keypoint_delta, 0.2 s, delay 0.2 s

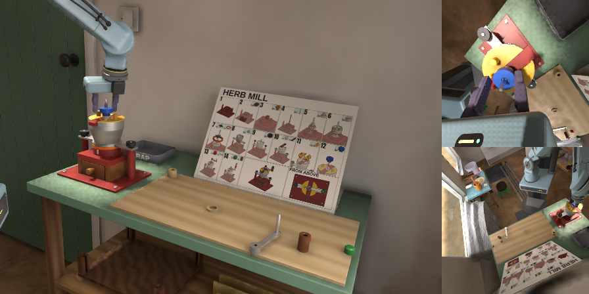R -295 224 1013, -15 96 22, 83 0 56, 42. Base. Camera 429, 2 30 95, 100 -7 0

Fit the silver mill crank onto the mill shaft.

R504493500504499502496499497 B500500500
